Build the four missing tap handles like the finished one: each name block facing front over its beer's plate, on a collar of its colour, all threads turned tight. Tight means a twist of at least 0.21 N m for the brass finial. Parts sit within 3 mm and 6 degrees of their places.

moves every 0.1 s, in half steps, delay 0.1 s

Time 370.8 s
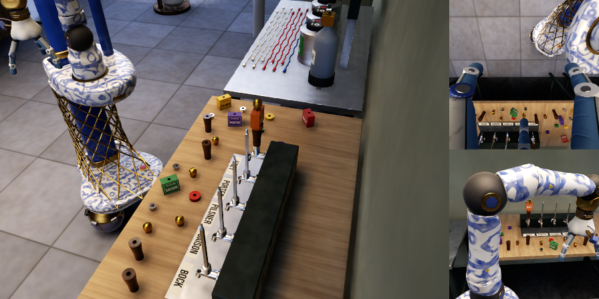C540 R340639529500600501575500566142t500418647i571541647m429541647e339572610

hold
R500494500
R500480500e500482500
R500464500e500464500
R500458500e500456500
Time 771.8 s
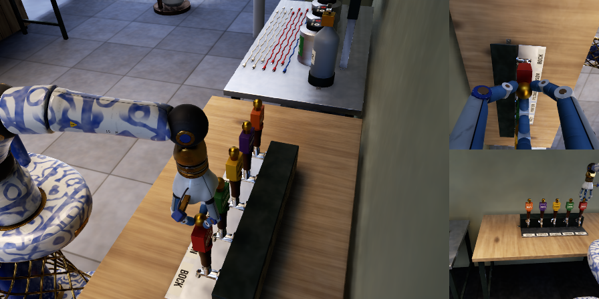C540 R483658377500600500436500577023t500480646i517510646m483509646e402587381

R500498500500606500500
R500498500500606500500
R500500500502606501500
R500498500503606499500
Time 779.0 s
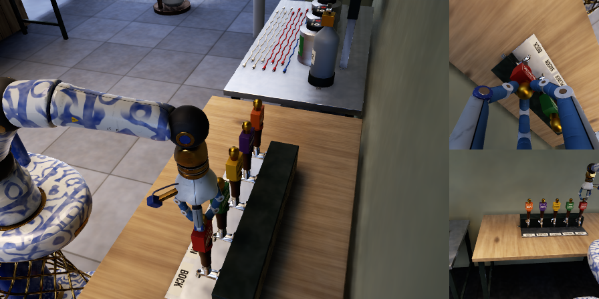C540 R483658377500600499504501600023t500481646i518509646m484510647e402585384

R499498502503606499500
R499498502500606500500m510493495
R499498502500606500500
R499498502502606501500
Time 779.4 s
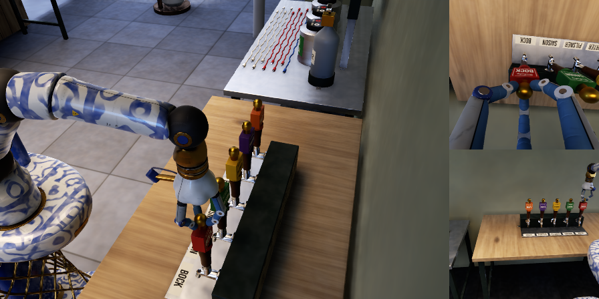C540 R483658377500600499576500565023t500481646i518509646m484509647e403584388

R500498500502604501500
R502498501500604500500
R502498501500606500500
R502498501501608498500
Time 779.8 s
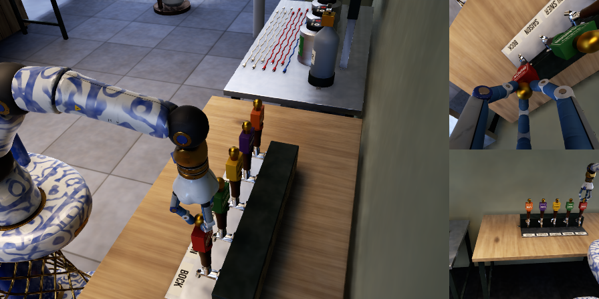C540 R482658377500600500600500490023t500480646i517509646m483509647e404583393

R502498501501606498500
R501498503503606499500
R502498501502606501500
R502498501500606500500
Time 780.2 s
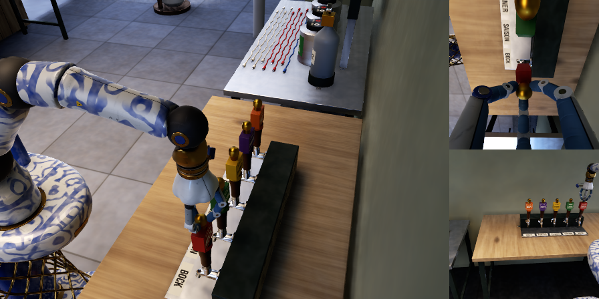C540 R482658377500600500561500421023t500480646i517509646m483509647e405582397

R502500501500606500500
R502500501501604498500
R502498501501606498500
R502498501500606500500
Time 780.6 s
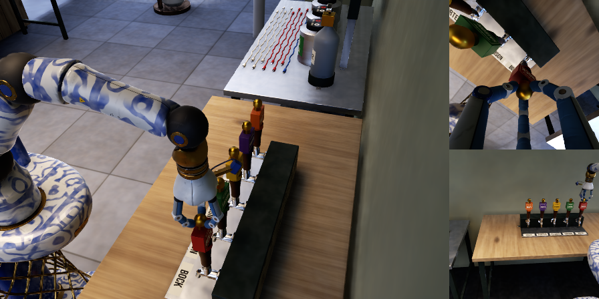C540 R482658377500600500484500401023t500481646i517510646m483509647e406582401

R502500501500604500500e504504511
R502500501500606500500
R502500501502606501500
R502500501502606501500m512493494
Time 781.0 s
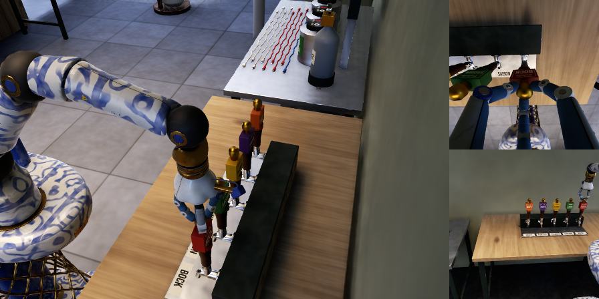C540 R482659377500600500417500444023t500481646i517510646m483509647e407583404

R500500500500598500500t500504499i494497498m506496497
R500500500500582500500t500499500i499500500m500499500
R500500500500556500500t500499500i500501500m499500500
R500500500500526500500t500498500i501501500m498501500
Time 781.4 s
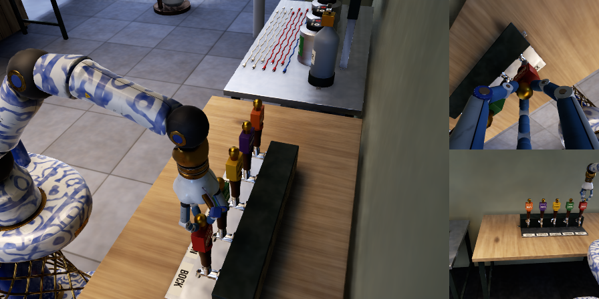C540 R483658377500600500400500508025t500480646i519510647m483510647e408584407

R500500500t500498500m498501500
Rt500497500i502501500m497501500
Ri502502499m497501500
hold
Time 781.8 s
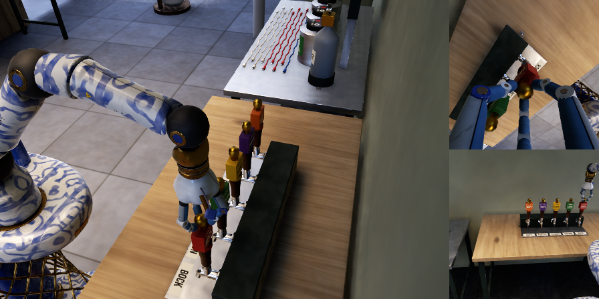C540 R483658377500600500401500515030t500478646i520511647m480511647e408584408

R500500500500484500500t500499500m498501500
R500500500500456500500t500499500
R498498499498428499500t500499500
R498498499498408499500t500499500
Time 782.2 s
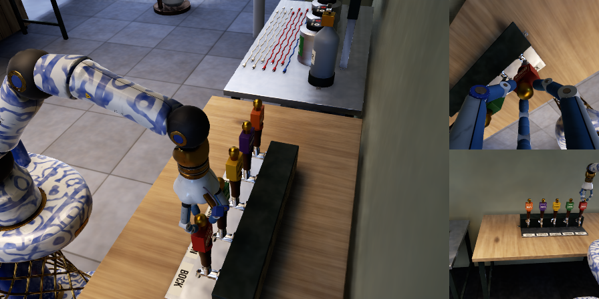C540 R483659377500600500400500492034t500476646i522513646m478512647e408584407

R500498500500398500500
R500500500500394500500
R500500500500394500500
R500498500498394499500
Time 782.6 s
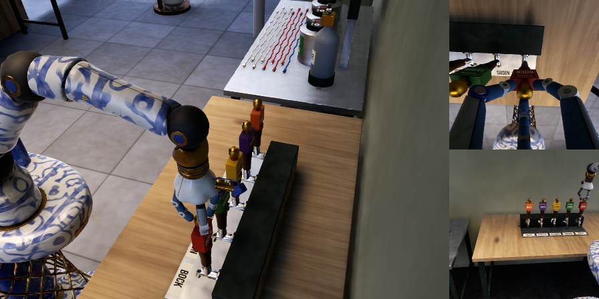C540 R483659377500600500435500424034t500475646i522513646m478512647e407583404

R500500500498394499500
R498500499500394500500
R499498497500394500500
R501498498500394500500
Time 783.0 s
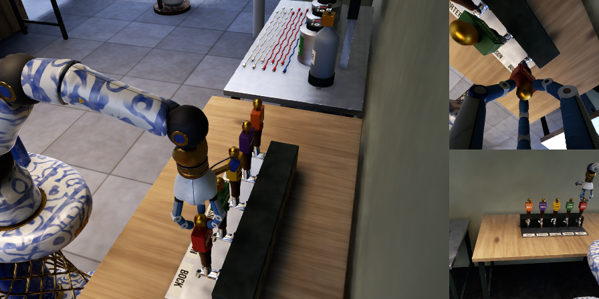C540 R482658377500600500511500401034t500475646i522513646m478512647e405583400

R500500500498394499500
R500500500498394499500
R500498500499394502500
R500500500499394502500
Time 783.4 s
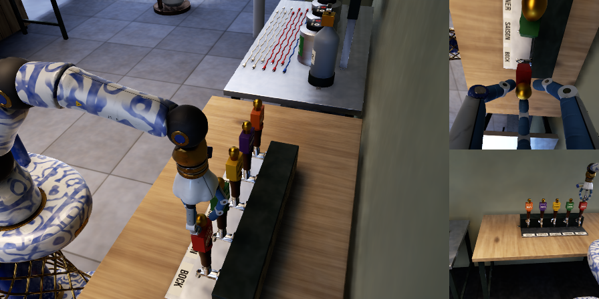C540 R483658377500600500580500441034t500475646i522513646m478512647e404583396

R500500500500396500500
R498500499500396500500
R498500499498394499500
R500498500498394499500e494504475
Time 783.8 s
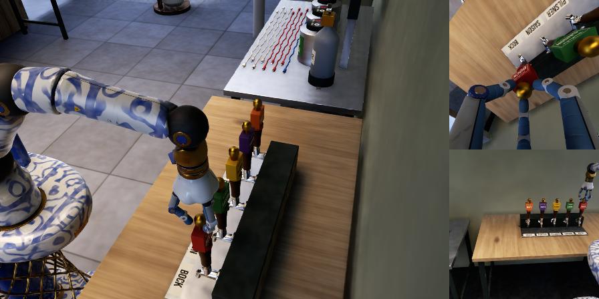C540 R483658377500600500599500517034t500475646i522513646m478512647e404583393

R500498500500394500500
R500500500500394500500
R500500500498394499500
R500500500498394499500
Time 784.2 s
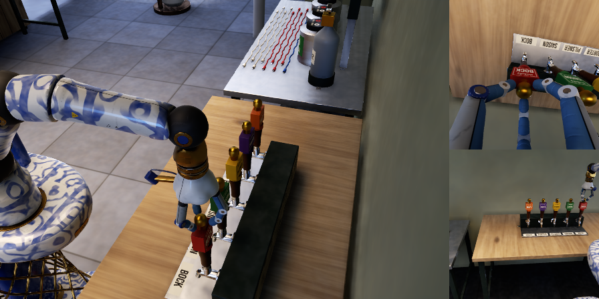C540 R483658377500600500546500589034t500475646i522513646m478512647e402585387

R500500500499394502500
R500498500499396502500
R500500500498394499500t500505500i497498500m506497499
R498500499499394497500
